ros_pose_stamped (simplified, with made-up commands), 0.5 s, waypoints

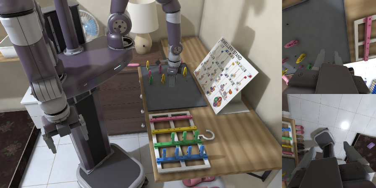R 281 -270 271, 1 0 -100, -34 -94 0, 94. L 239 389 116, 1 0 -100, 36 -93 0, 30. Base. Camera 743 -407 802, -53 56 -63, 74 67 -3
right_pose: {position: {x: 0.2806, y: -0.2698, z: 0.2713}, orientation: {x: -0.985, y: 0.172, z: -0.003, w: 0.001}}
right_gripper: {position: 0.0940}
left_pose: {position: {x: 0.2394, y: 0.3886, z: 0.1160}, orientation: {x: 0.983, y: 0.184, z: 0.004, w: 0.001}}
left_gripper: {position: 0.0301}
base: {forward: 0.0000, left: 0.0000, turn_left: 0.000}

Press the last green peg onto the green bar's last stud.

right_pose: {position: {x: 0.2793, y: -0.2697, z: 0.2716}, orientation: {x: -0.985, y: 0.172, z: -0.003, w: 0.000}}
left_pose: {position: {x: 0.0567, y: 0.4149, z: 0.1018}, orientation: {x: 0.917, y: 0.399, z: 0.000, w: -0.001}}
base: {forward: 0.0000, left: -0.0001, turn_left: 0.000}
